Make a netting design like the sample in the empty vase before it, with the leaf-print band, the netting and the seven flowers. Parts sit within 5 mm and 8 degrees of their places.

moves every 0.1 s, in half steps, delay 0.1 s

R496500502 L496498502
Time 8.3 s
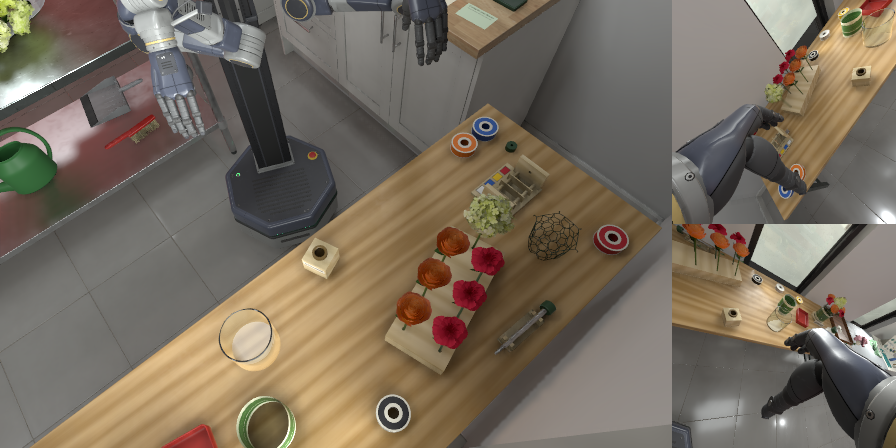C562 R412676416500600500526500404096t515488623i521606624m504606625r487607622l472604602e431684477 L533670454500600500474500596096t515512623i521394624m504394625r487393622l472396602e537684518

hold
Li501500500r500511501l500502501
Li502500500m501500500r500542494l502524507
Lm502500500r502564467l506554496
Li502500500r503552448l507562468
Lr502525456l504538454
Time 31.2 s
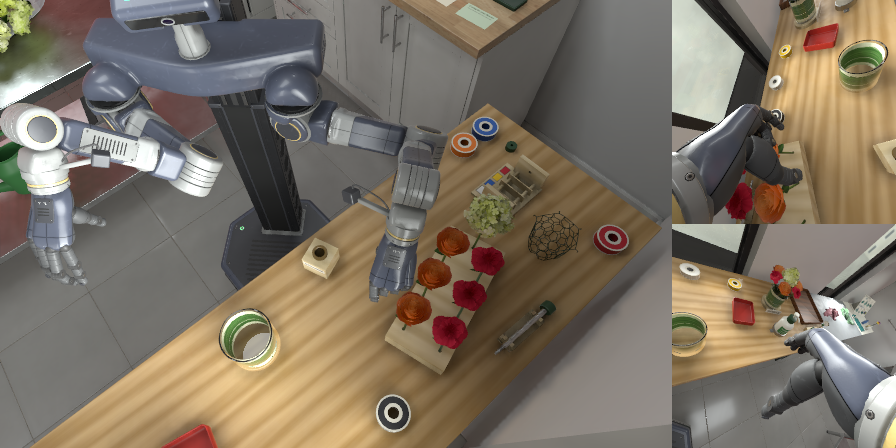C562 R375676334500600500491500400096t515488623i521606624m504606625r487607622l472604602e414684384 L515704330499599516529485594048t515496625i515410626m506456575r490460566l478461559e537696405

L597474524498494498500
L599476524498492498500
L599476524498490498500
L599480526500488498500e502478518
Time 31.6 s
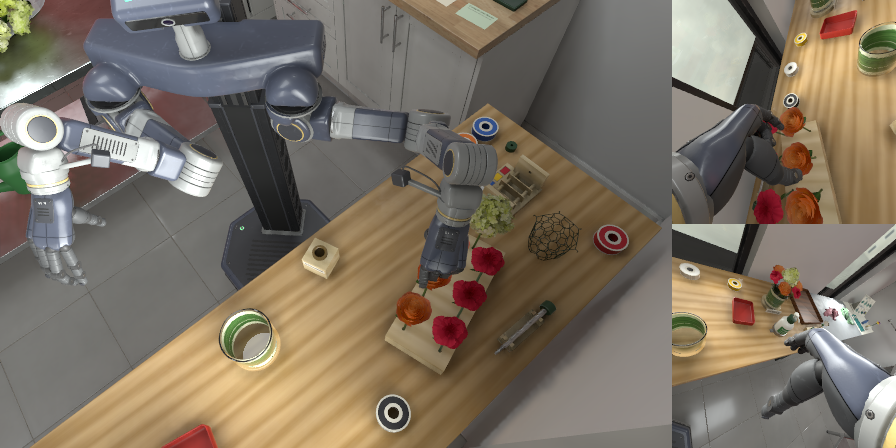C562 R375676334500600500491500400096t515488623i521606624m504606625r487607622l472604602e414684384 L540698335498599515522486597048t515496625i515410626m506456575r490460566l478461559e538691411

L598484528500486498500e502474518
L598486530498486498500e502472516
L598492530496484496500
L600498532496480496500
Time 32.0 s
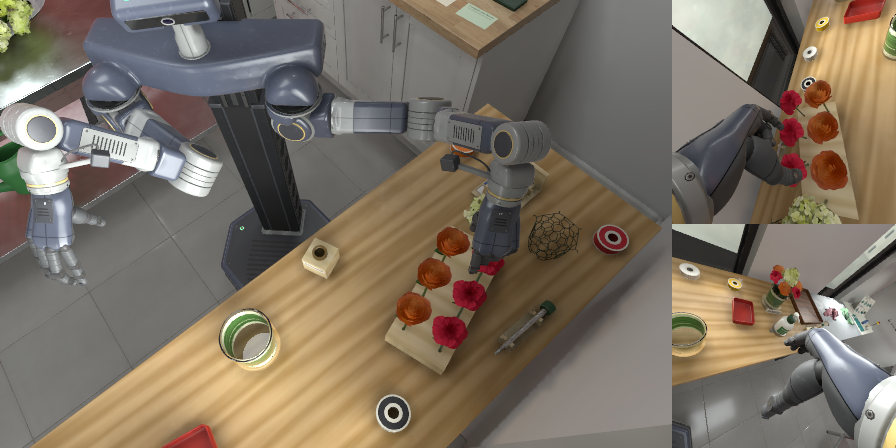C562 R375676334500600500491500400096t515488623i521606624m504606625r487607622l472604602e414684384 L560696340498599513512487598048t515496625i515410626m506456575r490460566l478461559e539686414

L598502534498478496500
L596506536498476496500
L595514538496472496500
L593524540493468495500
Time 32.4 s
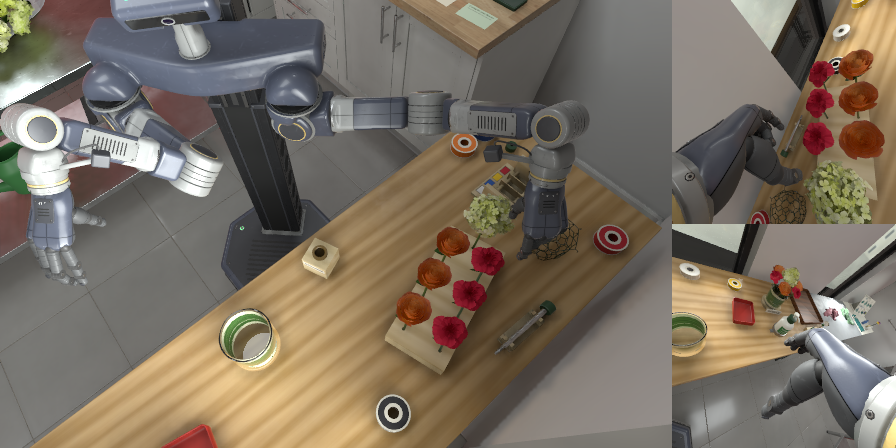C562 R375676334500600500491500400096t515488623i521606624m504606625r487607622l472604602e414684384 L584699349497599510490490599048t515496625i515410626m506456575r490460566l478461559e539683416

L587532543493466495500
L581540544495466494500
L575546542495466494500
L571552545493464495500
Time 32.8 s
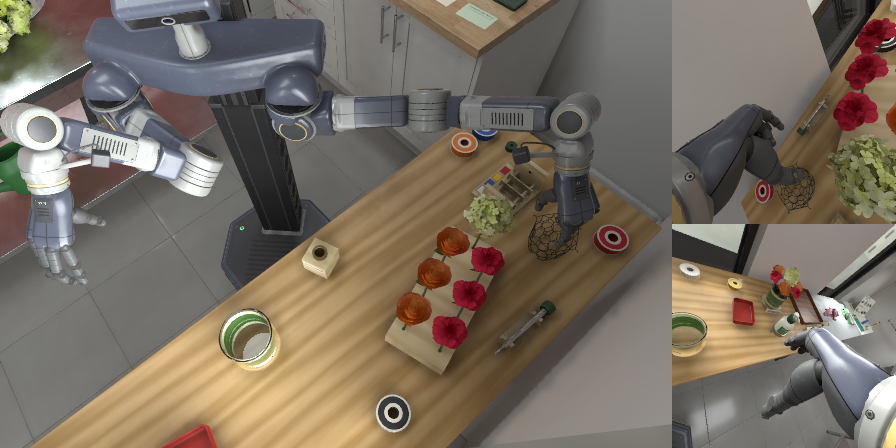C562 R375676334500600500491500400096t515488623i521606624m504606625r487607622l472604602e414684384 L601707357498600506468494594048t515496625i515410626m506456575r490460566l478461559e539687420

L565560547494464497500
L561566548494466497500
L555566544495472494500
L545560541498478496500
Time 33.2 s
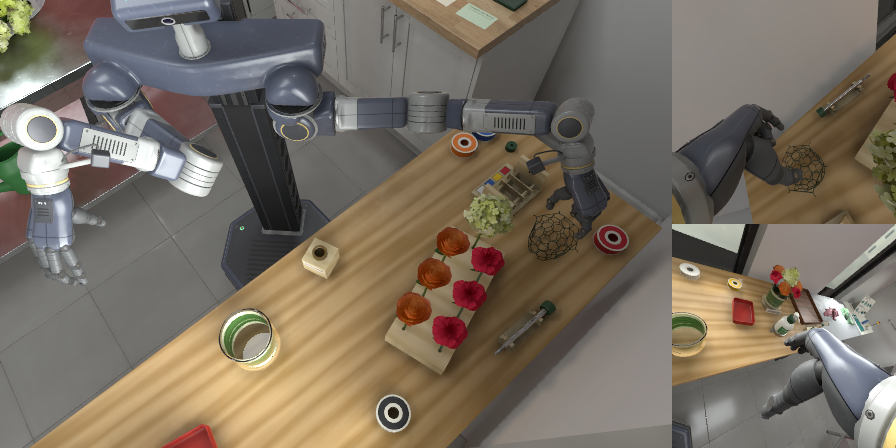C562 R375676334500600500491500400096t515488623i521606624m504606625r487607622l472604602e414684384 L616723367500600501443499582048t515496625i515410626m506456575r490460566l478461559e540695425

L532546533498486498500e499512512
L520530522498492498500e500506504
L509512513
L501504506
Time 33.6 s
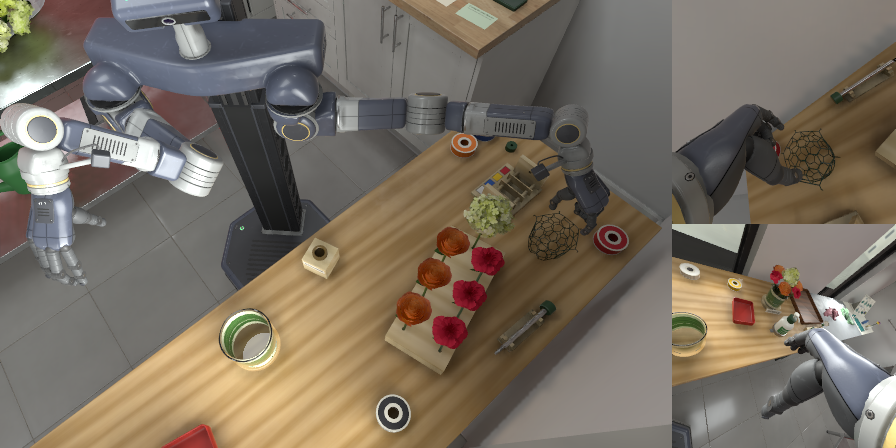C562 R375676334500600500491500400096t515488623i521606624m504606625r487607622l472604602e414684384 L621729371500600500439500579048t515496625i515410626m506456575r490460566l478461559e540698427

hold
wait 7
L496496502
hold
hold
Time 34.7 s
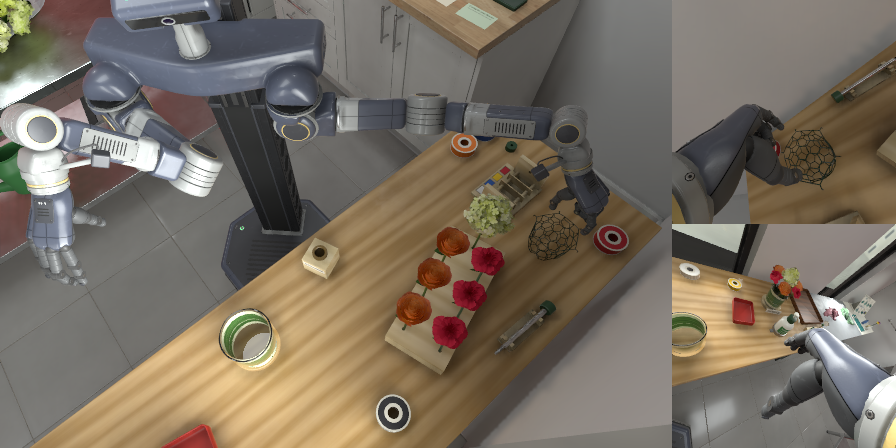C562 R375676334500600500491500400096t515488623i521606624m504606625r487607622l472604602e414684384 L620729371500600500439500579048t515496625i515410626m506456575r490460566l478461559e540698427

L498496502
hold
L496500502
L496518502
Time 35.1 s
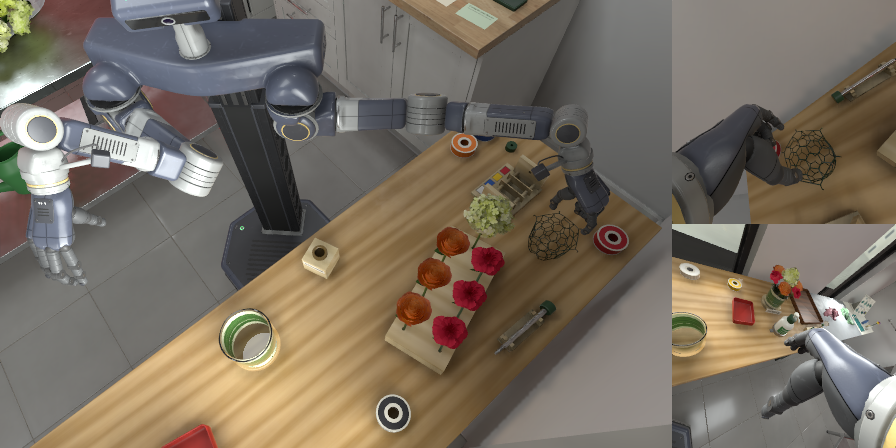C562 R375676334500600500491500400096t515488623i521606624m504606625r487607622l472604602e414684384 L620730371501600500439501579048t515496625i515410626m506456575r490460566l478461559e540698427

L496538504
L496546504
L498544504
L498538502
